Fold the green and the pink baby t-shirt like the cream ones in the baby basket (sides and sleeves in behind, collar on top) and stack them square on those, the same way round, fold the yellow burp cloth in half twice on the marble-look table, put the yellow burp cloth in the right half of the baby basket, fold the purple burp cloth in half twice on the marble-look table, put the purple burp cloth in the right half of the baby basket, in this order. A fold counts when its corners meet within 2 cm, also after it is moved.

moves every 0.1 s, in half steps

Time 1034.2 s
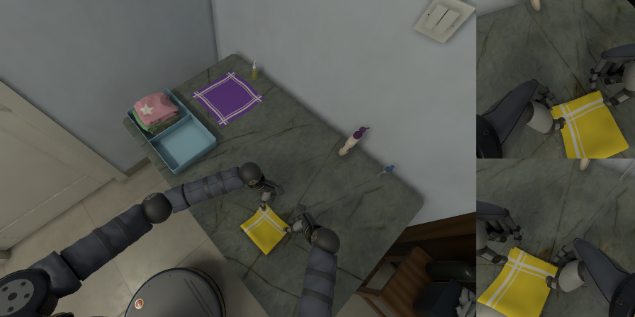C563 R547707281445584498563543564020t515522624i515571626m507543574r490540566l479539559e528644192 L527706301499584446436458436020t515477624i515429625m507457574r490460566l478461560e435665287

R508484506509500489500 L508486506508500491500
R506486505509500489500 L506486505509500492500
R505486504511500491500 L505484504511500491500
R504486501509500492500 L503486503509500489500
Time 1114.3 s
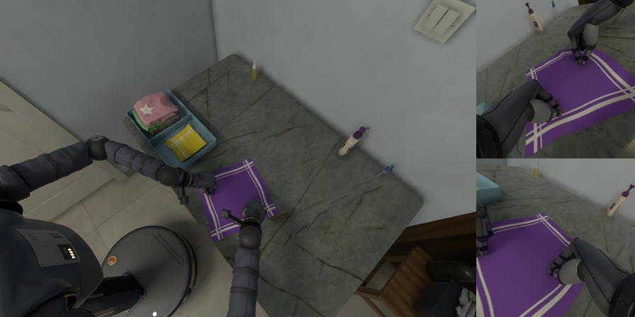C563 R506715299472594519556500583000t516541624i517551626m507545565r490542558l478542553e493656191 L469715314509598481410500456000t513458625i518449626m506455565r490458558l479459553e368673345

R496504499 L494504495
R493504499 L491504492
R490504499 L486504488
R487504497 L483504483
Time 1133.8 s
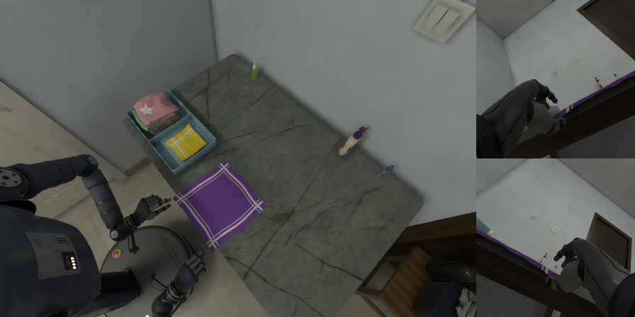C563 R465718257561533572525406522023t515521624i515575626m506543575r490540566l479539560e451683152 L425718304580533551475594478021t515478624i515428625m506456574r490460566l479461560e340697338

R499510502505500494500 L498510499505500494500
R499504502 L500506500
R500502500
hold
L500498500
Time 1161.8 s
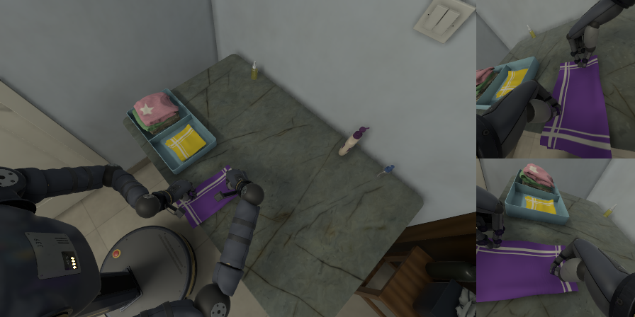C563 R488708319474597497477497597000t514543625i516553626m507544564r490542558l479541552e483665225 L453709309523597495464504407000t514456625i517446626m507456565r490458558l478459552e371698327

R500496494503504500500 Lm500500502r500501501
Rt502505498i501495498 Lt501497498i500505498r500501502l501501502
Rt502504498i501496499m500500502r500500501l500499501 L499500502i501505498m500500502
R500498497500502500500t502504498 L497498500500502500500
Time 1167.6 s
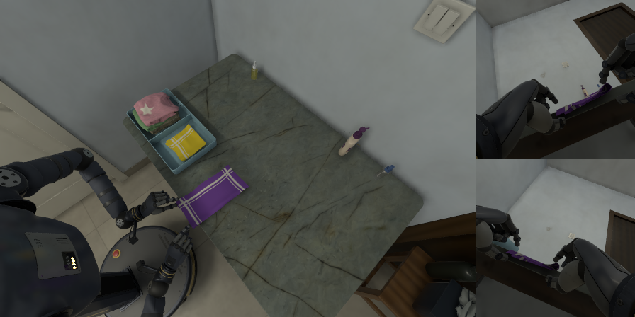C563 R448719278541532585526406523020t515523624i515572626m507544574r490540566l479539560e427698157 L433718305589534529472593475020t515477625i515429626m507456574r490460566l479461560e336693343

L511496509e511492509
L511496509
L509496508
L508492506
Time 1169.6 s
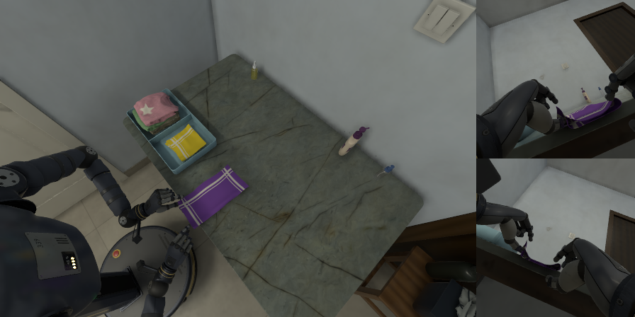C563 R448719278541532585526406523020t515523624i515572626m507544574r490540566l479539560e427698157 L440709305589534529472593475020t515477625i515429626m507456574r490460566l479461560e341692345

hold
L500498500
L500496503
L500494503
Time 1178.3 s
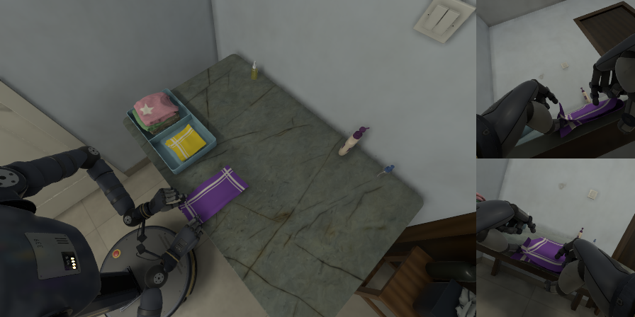C563 R453719286520573565559438552035t515513624i515581625m507544574r490540566l479539560e425702161 L444710307590534529473593475019t515477624i515429626m507456574r490460566l479461560e343692345

R490508512
R495510506 Lt499509500
R499510502
hold
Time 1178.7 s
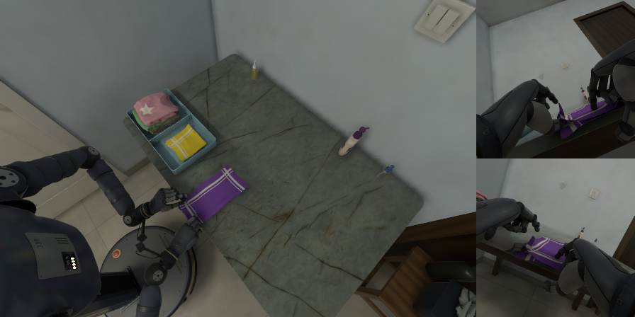C563 R452721287520573565559438552035t515513624i515581625m507544574r490540566l479539560e422703163 L444710307590534529473593475020t515477624i515429626m507456574r490460566l479461560e343692345

hold
Ri500499501
Lt499509501
hold
Ri501498500
hold
R504502498
R505502497
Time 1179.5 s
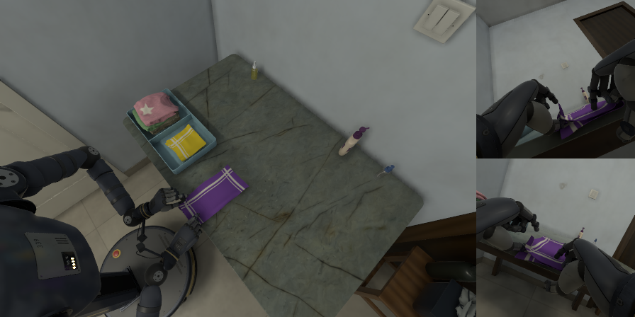C563 R453721287520573565559438551035t515513624i516581626m507544574r490540566l479539560e422703163 L444710307590534529473593475020t515477624i515429626m507456574r490460566l479461560e343692345

R504502495i500498500
R504502495 Lt499509501
R505502494
R505502494i499497499
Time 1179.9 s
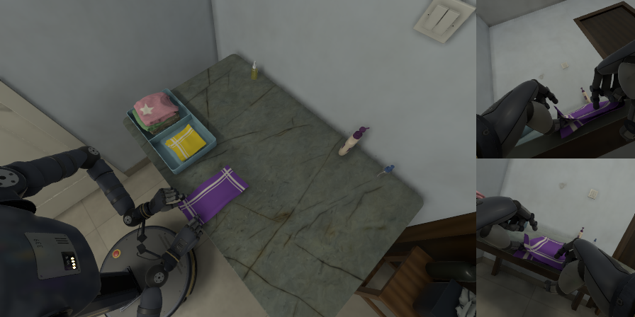C563 R453721286520573565559438552035t515513624i516581626m507544574r490540566l479539560e423702162 L444710307590534529473593475020t515477624i515429626m507456574r490460566l479461560e343692345

R507502495
R507502495e512496495
R507502495e511494493
R507502495
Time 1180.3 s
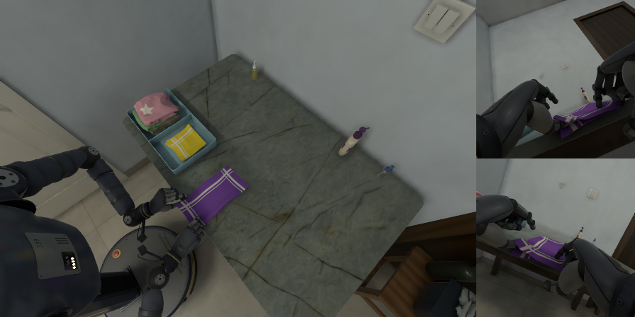C563 R455721285520573565559438552034t515513624i515580625m507544574r490540566l479539560e424701160 L444710307590534529473593475020t515478624i515429626m507456574r490460566l479461560e343692345

Ri499498500
Lt499509501
hold
Ri499498501
hold
R501502498
R503502497i500497500
R505502497
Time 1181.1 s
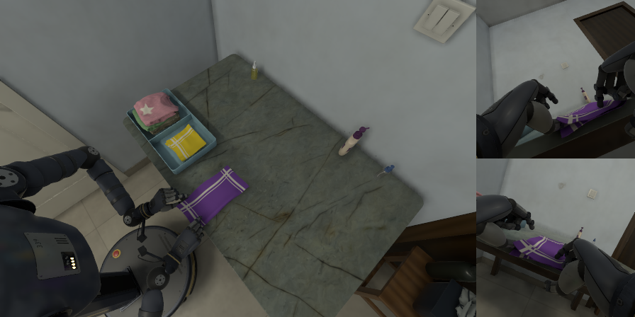C563 R455721284520573565559438551035t515513624i514581626m507544574r490540566l479539560e424701160 L444710307590534529473593475020t515477625i515429626m507456574r490460566l479461560e343692344

R505502497
hold
hold
hold
Ri500497499 L500502500
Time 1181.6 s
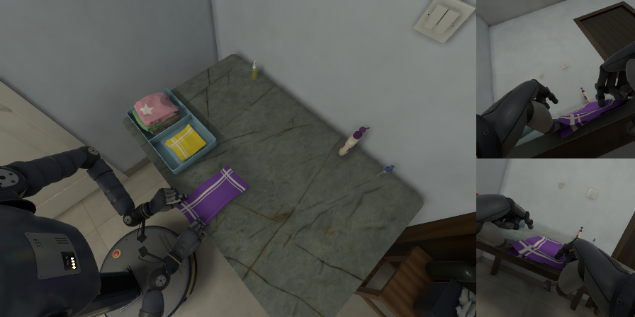C563 R455720284520573565559438552034t515513624i515580626m507544574r490540566l479539560e425700159 L444710307590534529473593475020t515478625i515429626m507456574r490460566l479461560e343692344

L499500502502502501500t498509500
L496498502
L493498499
R500502500i500498500 L487500497
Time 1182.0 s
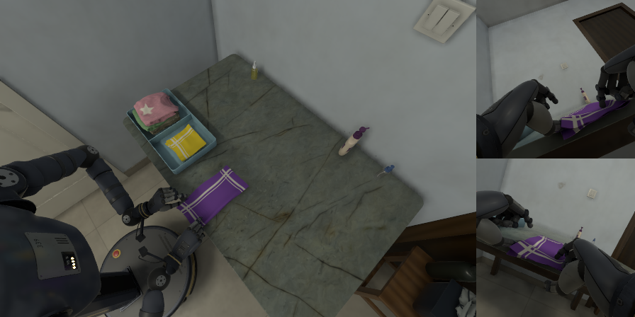C563 R455721284520573565559438552034t515513624i515580625m507544574r490540566l479539560e425700159 L443709306590534528472593476023t515481625i515429626m507456574r490460566l479461560e343691345

L484502497t498504500
L481504497
L480504496t498503500
L480504496t498502500
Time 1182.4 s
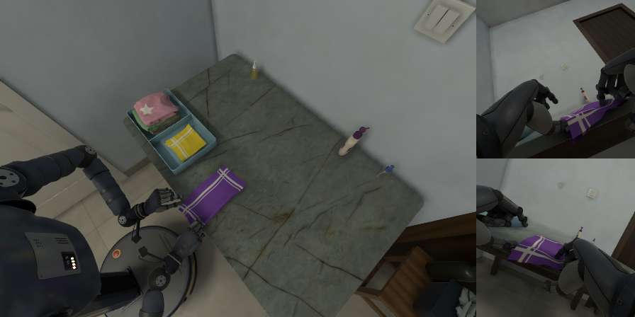C563 R455721284520573565559438552034t515513624i515580625m507544574r490540566l479539560e425700159 L438710306590534528472593476024t515482624i515429626m507456574r490460566l479461560e340691345

L481504497t498501500
L483504496t500496500
Ri500498501 L483504496t501495500
L485502496501500498500
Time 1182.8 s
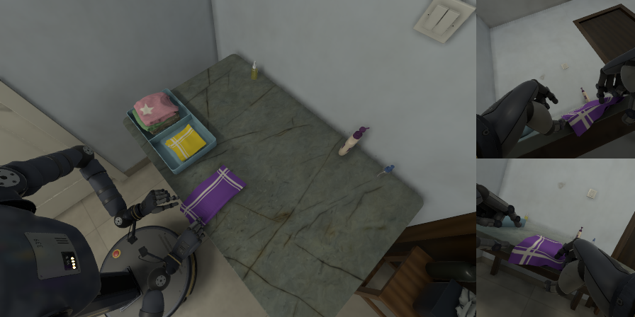C563 R455721284520573565559438551034t515513624i515580626m507544574r490540566l479539560e425700159 L434711305590534528472593476022t514479625i515429626m507456574r490460566l479461560e337691345

L487504494
Ri500498500 L489508491
L491510489e503504497
L492510488
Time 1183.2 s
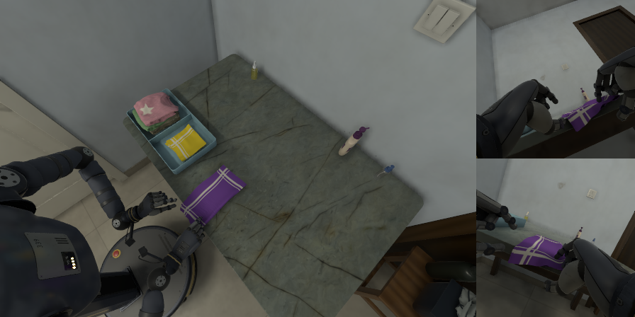C563 R455721283520573565559438551034t515513624i515580626m507544574r490540566l479539560e425700159 L432712303590534528472593477020t514478625i515429626m507456574r490460566l479461560e337692344

L493512489
L495514490
L496514492
Ri500498499 L499512492
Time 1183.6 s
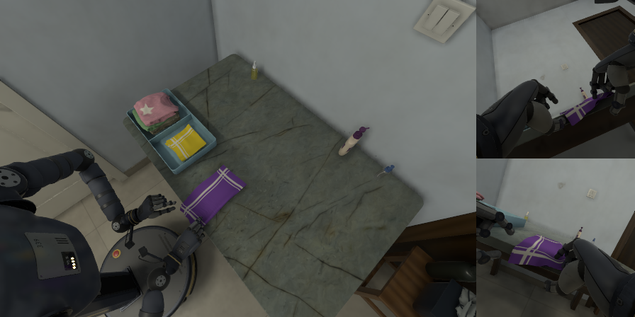C563 R455721284520573565559438551034t515513624i515580626m507544574r490540566l479539560e425700159 L431715300590534528473593477020t514478625i515429626m507456574r490460566l479461560e337694342

L501512490
L503514490
L503514490
Ri500498500 L503512490
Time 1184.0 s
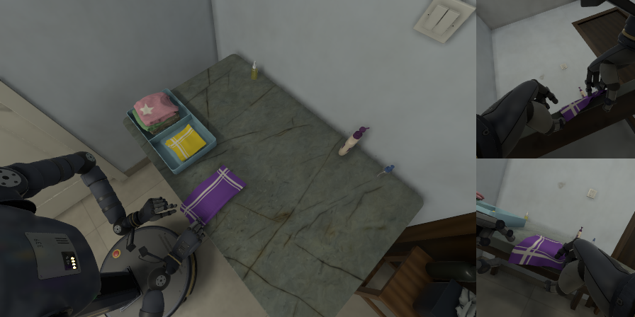C563 R455721284520573565559438552034t515513624i515580625m507544574r490540566l479539560e425700159 L431718298590534528472593477020t514478625i515429626m507456574r490460566l479461560e338696340

L505510491
L505508494
L504506495
hold
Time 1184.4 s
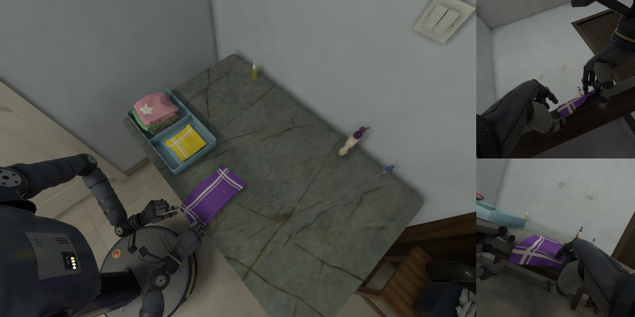C563 R455721284520573565559438552035t515513624i515581625m507544574r490540566l479539560e425700159 L432720297590534528472593477020t514478625i515429626m507456574r490460566l479461560e339697338

Ri500498501
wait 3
R502500501
R502496501
R500492500
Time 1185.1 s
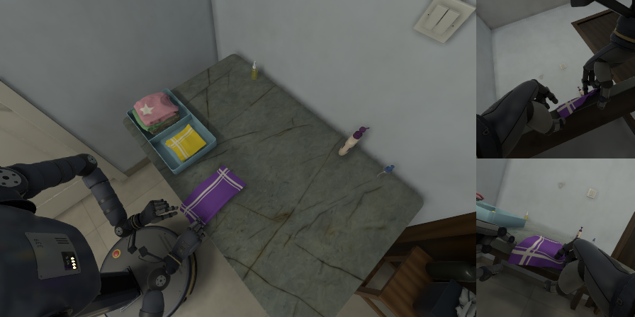C563 R456720284520573565559438552034t515513624i515580626m507544574r490540566l479539560e425700159 L432720297590534528472593477020t514478625i515429626m507456574r490460566l479461560e339697338

R500488500i500499499
R500486500i500501499
R500488500
R500492500
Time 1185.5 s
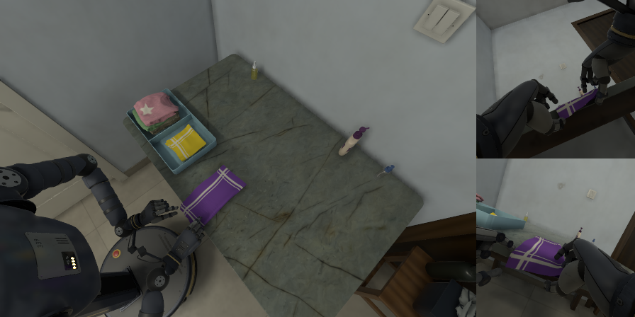C563 R455718284520574565560438552034t515513624i515579625m507544574r490540566l479539560e427700159 L432720297590534528472593477020t514478625i515429626m507456574r490460566l479461560e339697338

hold
hold
hold
R498498499506500492500t500505500i500495500
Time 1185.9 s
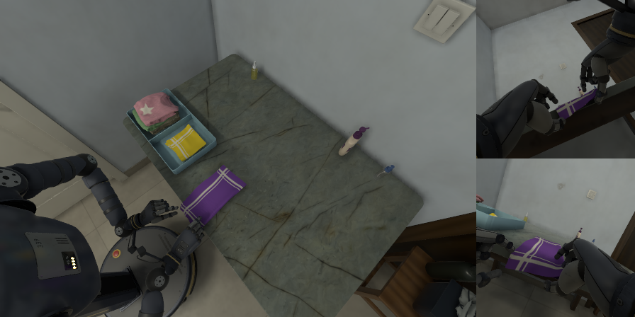C563 R456717284521573565559437551034t515513624i515580625m507544574r490540566l479539560e427700159 L432720297590534528472593477020t514478625i515429626m507456574r490460566l479461560e339697338

R498498496513500488500
R495500490514498486500t500505500
R495498490514498486500t500504500i500497500
R495500490513500488500t500503500i500497500m500500499r500500499l500500499e395508516
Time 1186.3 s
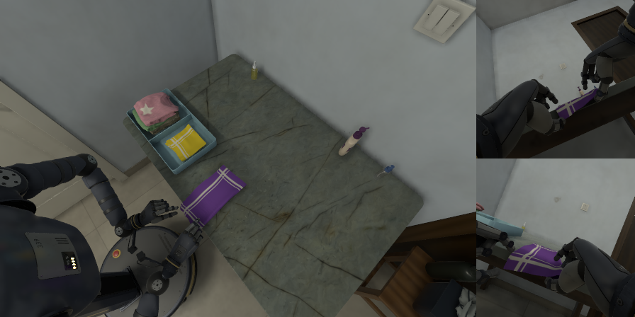C563 R455716282527563573551426544025t515519624i515574625m507544574r490540566l479539560e411701159 L432720297590534528472593477020t514478625i515429626m507456574r490460566l479461560e339697338

R494508492508500491500i500498500m499500500r499500500l501500500e473498498
R495508490507500488500t500503500i500498500e564486473
R498500490513500485500t500501500i500500501r500500501
R495500490514498486500
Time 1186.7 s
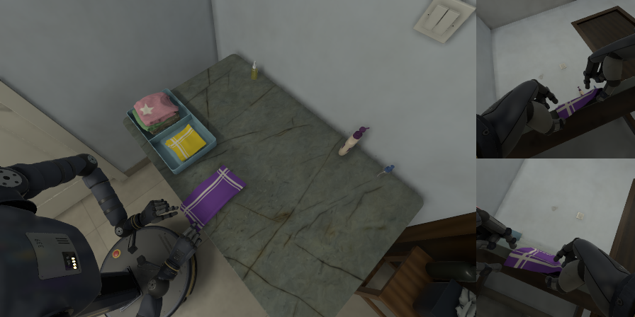C563 R454717280533554577544419538023t515521624i515573626m506544574r490540566l479539560e415699156 L433720297590534528472593477020t514478625i515429626m507456574r490460566l479461560e339697338

R491500492514498486500t500499500
R492502491513500485500
R493504489513500485500i500499499
R492506491513500488500
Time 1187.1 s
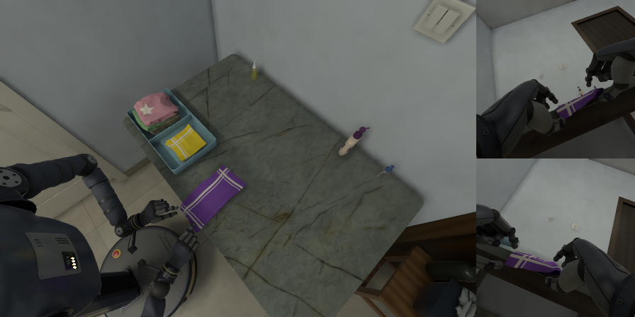C563 R453717278538542582534411530023t515520624i515573625m506544574r490540566l479539560e424697154 L432720297590534528472593477020t514478625i515429626m507456574r490460566l479461560e339697338

R491506492512500489500
R492504494509500489500
R495502496506500492500
R498502496504500495500
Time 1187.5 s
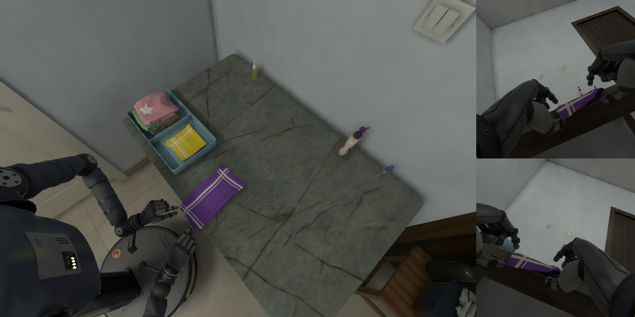C563 R451718277541534585528407524023t515520624i516573625m506544574r490540566l479539560e427698155 L432720297590534528472593477020t514478625i515429626m507456574r490460566l479461560e339697338

hold
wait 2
L503500500t501506500i500493500
R501500498500498500500 L504500498t501513500i500487500
R504500498 L507502498498502499500
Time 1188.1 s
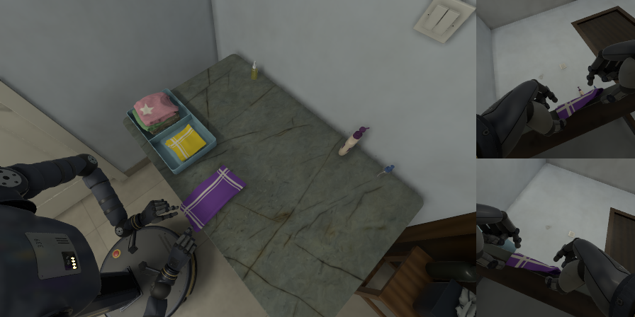C563 R451718277540533585527407524023t515520624i516573625m506544574r490540566l479539560e427697155 L433720297590534528472593477029t515483625i515423626m507456574r490460566l479461560e339697338

R506500500500498500500 L511502499
R509500502 L513500500
R512500502500498500500 L514502502
hold
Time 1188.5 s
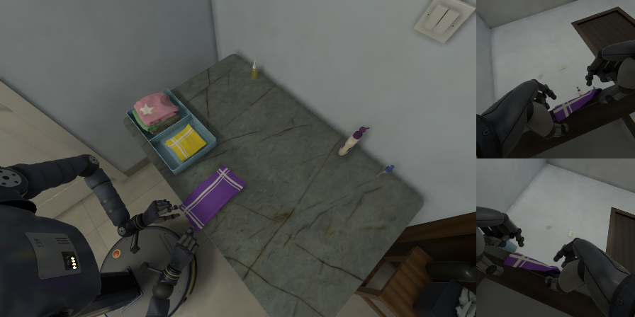C563 R453718277539533586527407524023t515520624i516573625m506544574r490540566l479539560e429697155 L436720297590533527473593476039t515491625i515416626m507456574r490460566l479461560e341698338

hold
hold
R500500500 L500498500
R505500504 L506500502
R509500508 L512500507
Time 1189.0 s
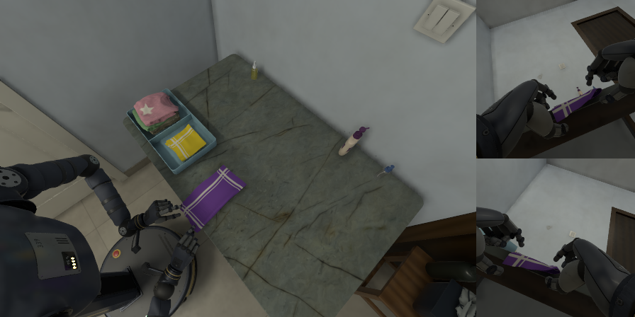C563 R454718277539533586527407524023t515520624i516573625m506544574r490540566l479539560e430697155 L436720297590533527473593476040t515491625i515416626m507456574r490460566l479461560e341698338

R511500509 L512500510
R511500509 L511500509
R509498508 L511500509
R509498508 L511500509e510494506
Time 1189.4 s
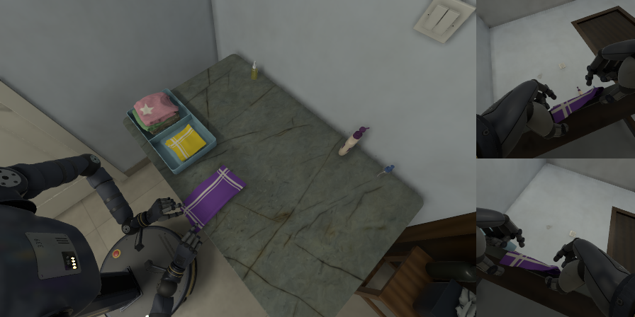C563 R456718279539533586527407524023t515520624i516573625m506544574r490540566l479539560e431698157 L439720299590533527473593476040t515491625i515416626m507456574r490460566l479461560e343697338

R509500508 L512500510
R508500506 L512500510
R506500505 L509500511
R506498505 L508500509
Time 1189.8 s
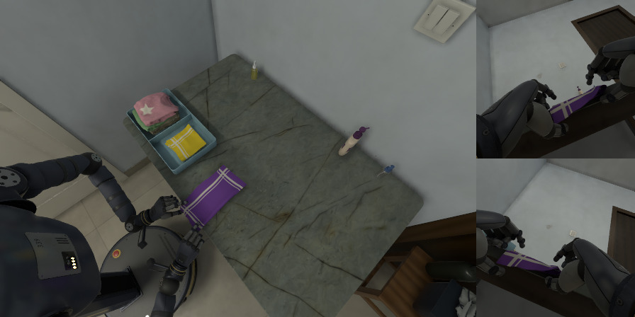C563 R458718280539533586527407524023t515520624i516573625m506544574r490540566l479539560e432698158 L442720301590533527473593476040t515491625i515416626m507456574r490460566l479461560e344696340

R505498504 L506500505
R503500503 L505498504
L503498503
hold
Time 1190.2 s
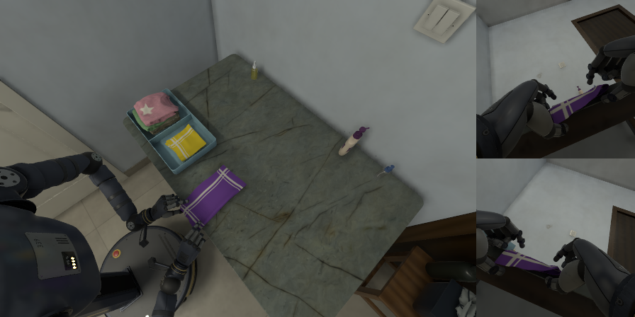C563 R459718281539533586527407524023t515520624i516573625m506544574r490540566l479539560e432698159 L443720302590533527473593476040t515491625i515416626m507456574r490460566l479461560e345696340

hold
Rt500505500i500497500 L500498500t500490500i500507500
R500498500502500501500 L500494500501502498500t500486500i500510500
R498498499t500505500i500497500 L500494500t500487500i500510500
Rt500503500i500496500 L497496497t500490500i500511500
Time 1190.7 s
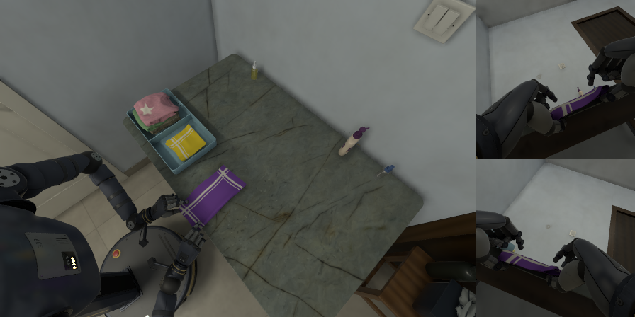C563 R458717281539533586527407524017t515525624i516570625m506544574r490540566l479539560e432698159 L443719302591533527473593477025t515481625i515425626m507456574r490460566l479461560e345695340

Ri499497500 L494496495t500497499i500505499
Rt500504499i500497500m500500499r500500499l500500499 L494496495t500491498i500509498m500500497r500500497l500500498
Rt500501500i500499500m501500500l500501500 L494496495t501491498i501508498l501500497
Rt500503499i500497499 L494498495t500493499m500500497r500500497
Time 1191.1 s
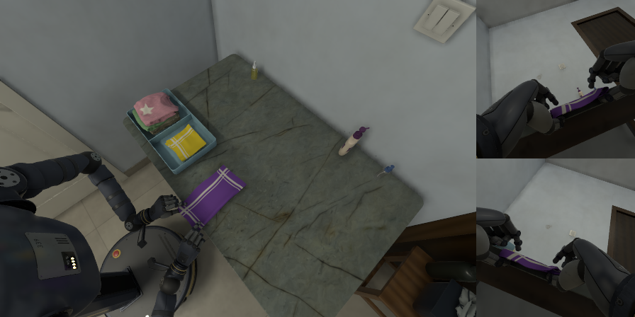C563 R458717281539533586527407524013t515528624i516567625m506544574r490540566l479539559e432698159 L441718301591533527473593477013t515474624i516435624m507456572r490460564l479461558e344696340

R498500499t499499500i499501500m500500501 L494498495m500500497r500500497l501500497
Ri499500500e490502499 L494498495t500497500i500502500m500500497r500500497
Rr500500501l500499500 L494496495t500503501i499495501m499500504r500500504l500500503
L494496495m499501504r500499504
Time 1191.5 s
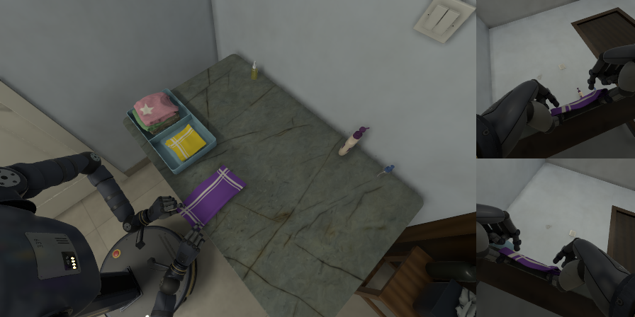C563 R458717281539533586527407524013t515528624i515567625m506544574r490540566l479539560e431699159 L440718300591533527473594477008t516470623i516438624m507456570r490460562l479461556e343696340

R500498500 L495496496
Rt500499500 L495496496m500500502r500500501
hold
hold
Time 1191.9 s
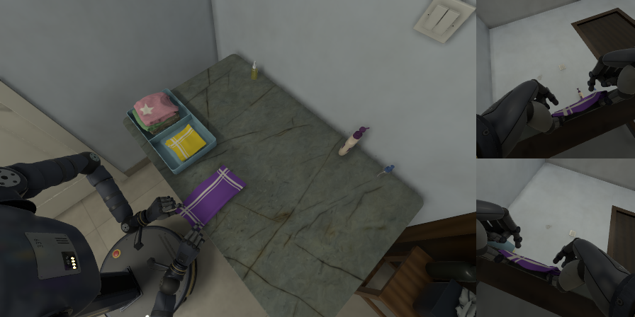C563 R458717281539533586527407524014t515527624i515567625m506544574r490540566l479539560e431698159 L439717299591533527473593477013t515473624i516433625m506457574r490460566l479461559e343696340

hold
Rt500504500i500496500 Lt500495500i500503500
R498500499 L500500497
Ri500496500 L498500496i500503500
R498498499t500503500i500496500 L497500497500498500500t500496500i500503500
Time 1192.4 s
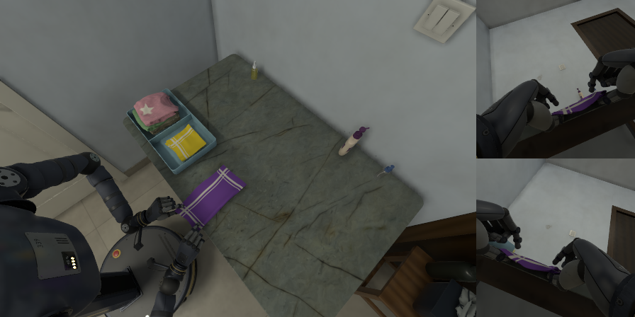C563 R458717281539533586527407524009t515530624i515564625m506544574r490540566l479539560e431698158 L439717299591533527473594477007t516469624i516436625m506457574r490460566l479461559e343696340

R500498497t500503500i500496500 Li500503500
R500500497501502498500t500503500i500496500 L498500499t500497500i500503500
Rt500503500i500496500 Lt499497500i500504500
Rt500503500i500496500 L500500497t499496500
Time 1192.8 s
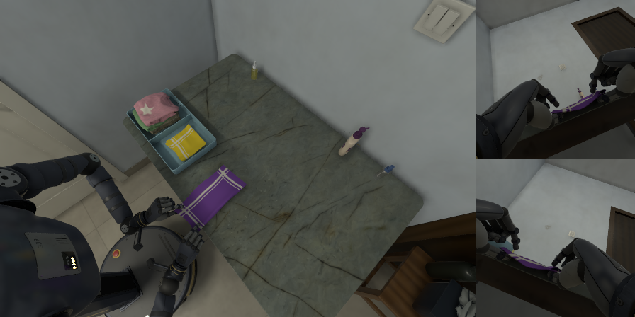C563 R458717280539532586527406523003t515534624i516559625m506544574r490540566l479539560e430698158 L439717299590533527473593477002t515465624i516439625m506457574r490460566l479461559e342696339

R500498500t500503500i500495500 Li500504500
Rt500503500i501495500 L498500499t500496500i500504500
Rt500504500i501495500 Lt500496500i500504500
Ri501495499 Lt500496500i500504500
